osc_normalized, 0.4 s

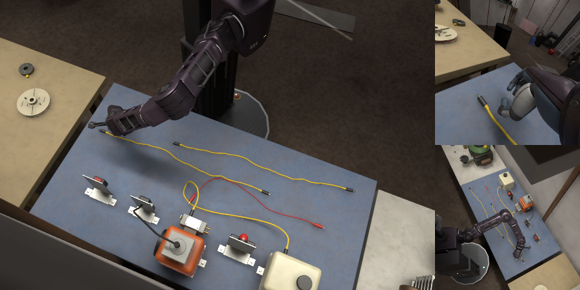R -100 -557 60, -24 -25 -94, -72 69 0, 9, tips 15 24 90, 15 55 91, 5 37 63, -8 34 55, -18 33 50. Base. Camera 592 -745 1197, -27 32 -91, 73 69 2

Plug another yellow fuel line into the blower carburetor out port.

[-0.005, -0.053, -0.069, -0.044, 0.054, -0.117, 0.77, 0.000, 0.000, 0.000, 0.000, 0.000, 0.000, 0.000, 0.000, 0.000, 0.000, 0.000, 0.000, 0.000, 0.000, 0.000, 0.000, 0.000, 0.000]
